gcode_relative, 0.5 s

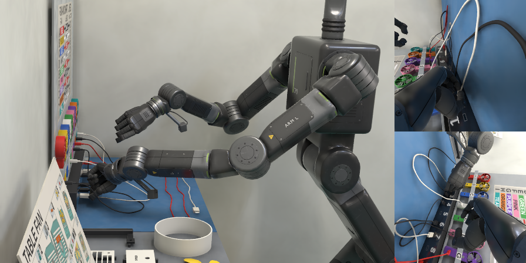R 590 -162 145, 72 -26 -64, 35 94 0, 14, tips 17 27 106, 17 67 108, 7 43 75, -9 40 66, -21 39 60. L 675 11 19, 76 -4 -65, 5 100 0, 0, tips 19 -39 105, 19 -57 108, 6 -44 74, -10 -40 66, -21 -39 59. Base. Camera 610 1598 601, -15 -96 -23, -99 14 6

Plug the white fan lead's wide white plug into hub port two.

T1 G91 G1 X-1.0 Y0.4 Z0.7 A0.0 B-0.1 C0.0 S14.2
T2 G91 G1 X3.8 Y-1.0 Z0.1 A0.0 B-0.1 C0.0 S0.4
T2 M100 (thumb) -2.4 0.5 0.7
